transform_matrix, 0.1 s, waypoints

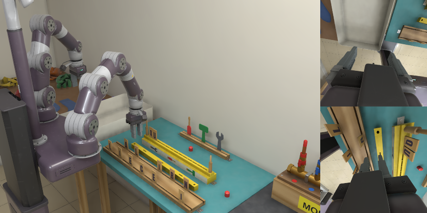R 443 -2 959, -3 0 -100, 100 0 -3, 28. L 333 349 1150, 0 0 -100, 0 -100 0, 94. Base. Camera -475 -1314 1860, 58 70 -42, 76 -64 -2
right matrix: -0.002 1.000 -0.031 0.443 1.000 0.002 0.000 -0.002 0.000 -0.031 -1.000 0.959; gripper: 0.028
left matrix: 1.000 0.000 -0.002 0.333 0.000 -1.000 -0.003 0.349 -0.002 0.003 -1.000 1.150; gripper: 0.094
base: 0.000 0.000 0.000

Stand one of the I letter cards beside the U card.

right matrix: -0.003 1.000 0.013 0.372 1.000 0.003 0.006 0.006 0.006 0.013 -1.000 0.949
left matrix: 1.000 0.000 0.000 0.334 0.000 -1.000 0.001 0.348 0.000 -0.001 -1.000 1.150
base: 0.000 -0.001 0.000
